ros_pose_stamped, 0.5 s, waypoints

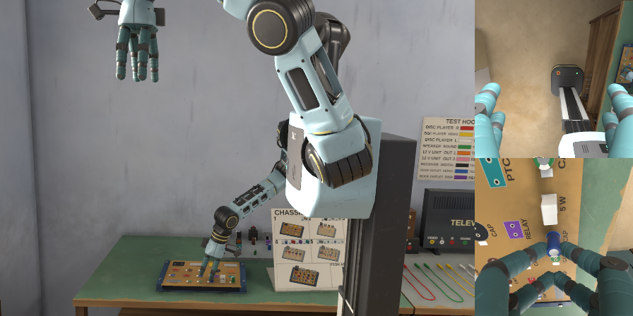R 340 -350 59, 29 -2 -96, 10 100 1, 9, tips 19 -13 130, 19 13 130, -19 5 128, -19 -5 127. L 460 181 730, 0 0 -100, 0 -100 0, 112, tips 19 66 131, 19 -66 131, -19 -66 131, -19 66 131. Base. Camera 296 959 702, -4 -99 -17, -100 3 3
right_pose: {position: {x: 0.3400, y: -0.3495, z: 0.0591}, orientation: {x: 0.048, y: 0.988, z: -0.001, w: 0.148}}
right_gripper: {position: 0.0090}
right_thumb: {thumb_x: 0.0186, thumb_y: -0.0126, thumb_z: 0.1299}
right_index: {index_x: 0.0186, index_y: 0.0127, index_z: 0.1300}
right_middle: {middle_x: -0.0186, middle_y: 0.0051, middle_z: 0.1275}
right_ring: {ring_x: -0.0186, ring_y: -0.0050, ring_z: 0.1273}
left_pose: {position: {x: 0.4596, y: 0.1813, z: 0.7297}, orientation: {x: -1.000, y: -0.001, z: 0.001, w: 0.000}}
left_gripper: {position: 0.1117}
left_thumb: {thumb_x: 0.0186, thumb_y: 0.0661, thumb_z: 0.1310}
left_index: {index_x: 0.0186, index_y: -0.0661, index_z: 0.1310}
left_middle: {middle_x: -0.0186, middle_y: -0.0661, middle_z: 0.1310}
left_ring: {ring_x: -0.0186, ring_y: 0.0661, ring_z: 0.1310}
base: {forward: 0.0000, left: 0.0000, turn_left: 0.000}

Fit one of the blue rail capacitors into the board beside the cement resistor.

right_pose: {position: {x: 0.3400, y: -0.3489, z: 0.0569}, orientation: {x: 0.048, y: 0.988, z: 0.000, w: 0.148}}
right_gripper: {position: 0.0000}
right_thumb: {thumb_x: 0.0188, thumb_y: 0.0082, thumb_z: 0.1193}
right_index: {index_x: 0.0166, index_y: -0.0193, index_z: 0.1101}
right_middle: {middle_x: -0.0186, middle_y: -0.0185, middle_z: 0.1119}
right_ring: {ring_x: -0.0186, ring_y: 0.0184, ring_z: 0.1127}
left_pose: {position: {x: 0.4602, y: 0.1814, z: 0.7295}, orientation: {x: -1.000, y: 0.000, z: 0.000, w: 0.000}}
